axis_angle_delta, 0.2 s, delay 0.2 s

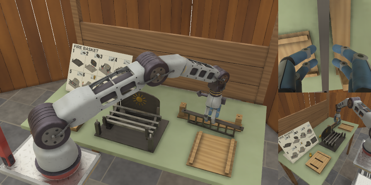R 800 -493 85, 0 0 -100, 99 -12 0, 35, tips 19 -26 147, 18 25 147, -18 26 146, -18 -25 146. Base. Camera -338 -594 1057, 74 32 -59, 38 -93 -4

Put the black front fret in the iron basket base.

position: 0.0 0.0 -1.0; rotation: -0.11 -0.13 -0.98 0.4; gripper: 3.4; thumb: 0.0 0.1 0.0; index: 0.0 -0.2 0.0; middle: 0.0 -0.1 0.0; ring: 0.0 0.1 0.0
base: 0.0 0.0 0.0
